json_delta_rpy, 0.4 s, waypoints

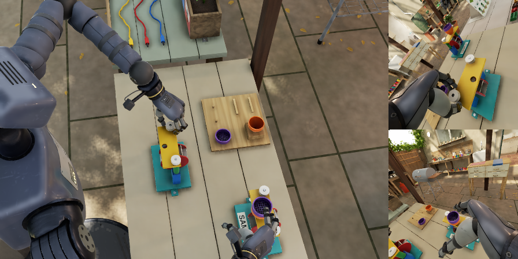R 500 -262 302, 7 76 -64, 100 -9 0, 96, tips 15 -12 123, 21 106 124, 4 106 125, -13 107 122, -28 104 102. L 453 154 177, -1 0 -100, -59 81 0, 35, tips 15 -21 124, 24 -72 125, 6 -72 125, -10 -40 66, -21 -40 59. Base. Camera 189 -553 1403, 23 46 -86, 91 -41 2

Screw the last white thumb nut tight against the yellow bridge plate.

{"right": {"position": {"x": -0.2, "y": 0.0, "z": 0.6}}, "left": {"position": {"x": 2.4, "y": 1.1, "z": 0.6}, "rotation": {"roll": -0.1, "pitch": 0.0, "yaw": 37.5}, "grip": 0.25, "thumb": {"thumb_x": 0.0, "thumb_y": -5.0, "thumb_z": 0.0}, "index": {"index_x": -0.5, "index_y": 6.8, "index_z": 0.1}, "middle": {"middle_x": 0.0, "middle_y": 6.0, "middle_z": 0.0}, "ring": {"ring_x": -0.1, "ring_y": -0.1, "ring_z": -0.7}, "little": {"little_x": 0.3, "little_y": 0.0, "little_z": 0.2}}, "base": {"forward": 0.2, "left": 0.0, "turn_left": 0.0}}
